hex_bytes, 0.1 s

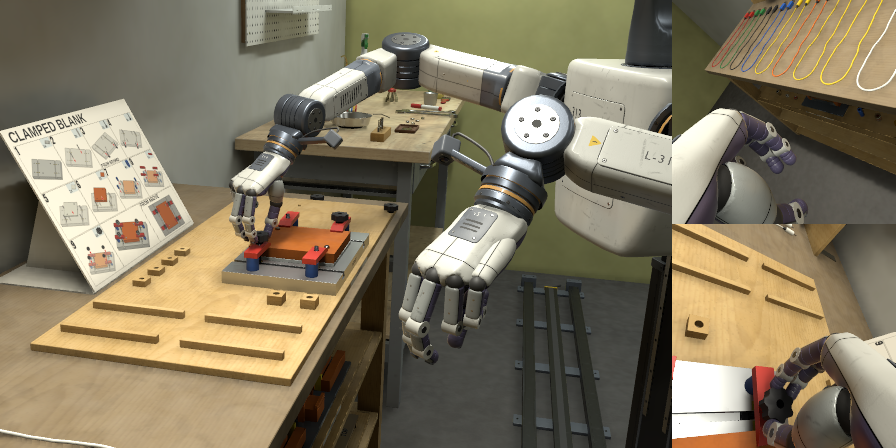R -123 405 1290, -3 100 -3, -67 -4 -74, 25, tips 14 27 124, 24 67 126, 6 66 125, -10 43 56, -22 42 51. L 111 328 703, -4 100 -1, 73 4 68, 32, tips 15 -23 124, 23 -70 126, 6 -70 125, -10 -40 66, -22 -39 59. Base. Camera 494, 1 29 96, 100 -3 0

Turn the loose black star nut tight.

8037FF8058067FA9A2E43800800800800800800800800800800800800800800800800800800800800800AB7800800800800800800800800800800800800800800800800800800
